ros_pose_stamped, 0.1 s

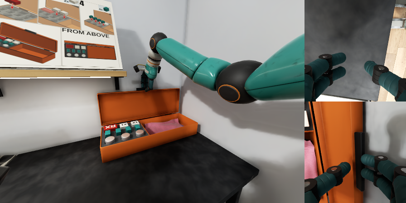R 719 -245 259, 61 1 -79, 79 1 61, 15, tips 0 -16 145, 12 17 147, -12 16 147. L 358 158 100, 13 0 -99, -99 1 -13, 26, tips 0 22 145, 12 -22 146, -12 -21 146. Base. Head -25 15. Camera 192 -39 329, 88 -41 -26, -42 -91 0
right_pose: {position: {x: 0.7193, y: -0.2454, z: 0.2594}, orientation: {x: 0.666, y: 0.672, z: 0.230, w: 0.228}}
right_gripper: {position: 0.0147}
right_thumb: {thumb_x: 0.0000, thumb_y: -0.0155, thumb_z: 0.1454}
right_index: {index_x: 0.0115, index_y: 0.0165, index_z: 0.1467}
right_middle: {middle_x: -0.0115, middle_y: 0.0160, middle_z: 0.1469}
left_pose: {position: {x: 0.3582, y: 0.1581, z: 0.0997}, orientation: {x: -0.703, y: 0.708, z: -0.044, w: 0.045}}
left_gripper: {position: 0.0264}
left_thumb: {thumb_x: 0.0000, thumb_y: 0.0221, thumb_z: 0.1452}
left_index: {index_x: 0.0115, index_y: -0.0215, index_z: 0.1462}
left_middle: {middle_x: -0.0115, middle_y: -0.0214, middle_z: 0.1460}
base: {forward: 0.0000, left: 0.0000, turn_left: 0.000}
head: {pan: -0.436, tilt: 0.260}

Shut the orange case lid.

right_pose: {position: {x: 0.7144, y: -0.2464, z: 0.2563}, orientation: {x: 0.667, y: 0.673, z: 0.228, w: 0.225}}
right_gripper: {position: 0.0116}
right_thumb: {thumb_x: 0.0000, thumb_y: -0.0151, thumb_z: 0.1449}
right_index: {index_x: 0.0115, index_y: 0.0122, index_z: 0.1457}
right_middle: {middle_x: -0.0115, middle_y: 0.0138, middle_z: 0.1468}
left_pose: {position: {x: 0.3588, y: 0.1581, z: 0.1003}, orientation: {x: -0.703, y: 0.708, z: -0.044, w: 0.046}}
left_gripper: {position: 0.0266}
left_thumb: {thumb_x: 0.0000, thumb_y: 0.0222, thumb_z: 0.1452}
left_index: {index_x: 0.0115, index_y: -0.0216, index_z: 0.1462}
left_middle: {middle_x: -0.0115, middle_y: -0.0215, middle_z: 0.1460}
